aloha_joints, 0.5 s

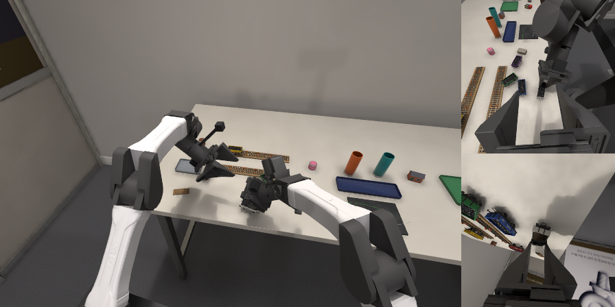R joints 35 54 63 25 68 -46, 531 79 47, 24 64 -73, -97 10 -23, 26. L joints -2 54 44 83 40 95, 551 160 190, 1 -77 -64, -99 -10 9, 75. Camera 35 23 714, 72 20 -66, 27 -96 0
[-0.039, 0.942, 0.774, 1.448, 0.695, 1.660, 1.00, 0.619, 0.937, 1.105, 0.442, 1.181, -0.800, 0.34]

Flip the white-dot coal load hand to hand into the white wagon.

[-0.039, 0.942, 0.774, 1.448, 0.695, 1.660, 0.99, 0.628, 0.936, 1.118, 0.430, 1.205, -0.792, 0.29]
